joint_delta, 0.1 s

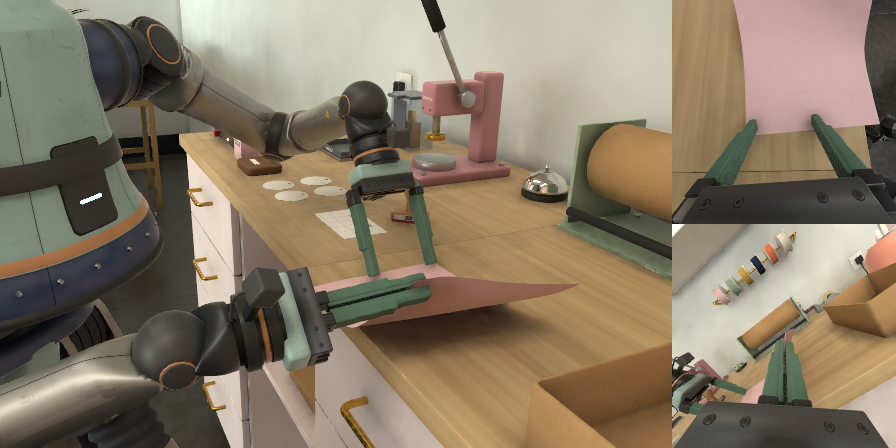R joints 14 19 -32 108 -141 13 29, 532 -10 974, 76 65 10, 53 -52 -67, 2. L joints 28 53 -25 118 -115 81 -2, 456 224 895, 38 -35 -86, -67 -74 0, 80. Torso joints 320. Camera 658 -540 1239, -34 87 -35, 93 37 1

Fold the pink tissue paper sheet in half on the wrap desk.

R540506465491506496428498 L499503499481496499496501
